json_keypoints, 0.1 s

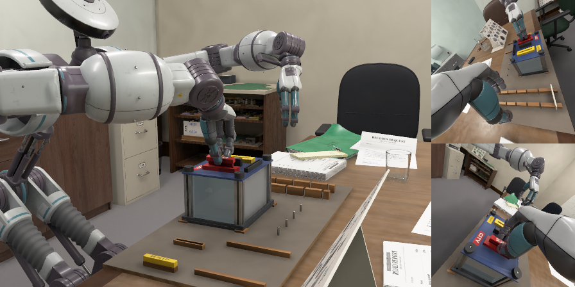R 657 -74 933, -2 19 -98, -2 98 19, 10, tips 21 43 154, 34 73 155, 9 73 155. L 709 306 971, 0 0 -100, -46 89 0, 62, tips 22 -17 153, 34 -99 155, 9 -99 155. Base. Camera 1177 -1154 1223, -43 88 -21, 90 44 -1
{"right": {"points": [659.6, -96.4, 1051.1, 657.1, -88.4, 930.5, 656.6, -59.1, 936.1], "thumb": [21.5, 42.8, 153.5], "index": [33.9, 73.2, 155.0], "middle": [9.5, 72.7, 154.6]}, "left": {"points": [708.6, 306.1, 1090.9, 690.0, 342.3, 970.9, 727.8, 270.0, 970.9], "thumb": [21.6, -17.1, 153.1], "index": [33.5, -99.1, 154.5], "middle": [9.0, -99.1, 154.8]}, "base": [0.0, 0.0, 0.000]}

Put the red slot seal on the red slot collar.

{"right": {"points": [659.6, -97.3, 1049.1, 657.0, -84.6, 929.4, 656.6, -64.9, 933.1], "thumb": [22.4, 51.2, 151.2], "index": [32.9, 68.5, 153.4], "middle": [9.1, 68.4, 152.7]}, "left": {"points": [708.5, 306.2, 1090.9, 689.9, 342.3, 970.9, 727.6, 270.2, 971.0], "thumb": [21.5, -17.3, 153.1], "index": [33.6, -98.9, 154.5]}, "base": [-0.2, 0.1, 0.000]}
